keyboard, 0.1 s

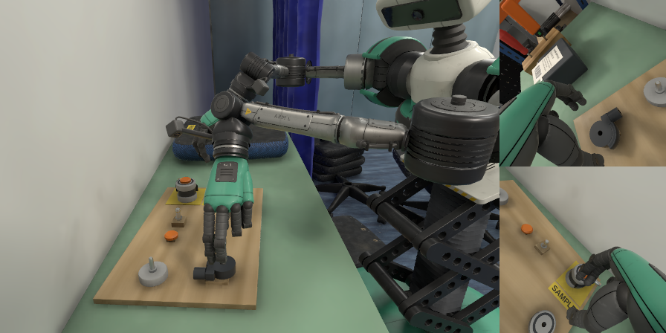R -82 275 727, 0 100 0, -97 0 -23, 41, tips 15 19 124, 23 75 126, 6 74 125, -10 40 66, -21 39 60. L -55 324 453, -1 100 1, 6 0 100, 75, tips 15 -2 124, 24 -92 126, 6 -92 125, -10 -40 66, -22 -39 60. Camera 412, -1 39 92, 100 2 0

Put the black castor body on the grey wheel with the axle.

L> d2 f9 x9
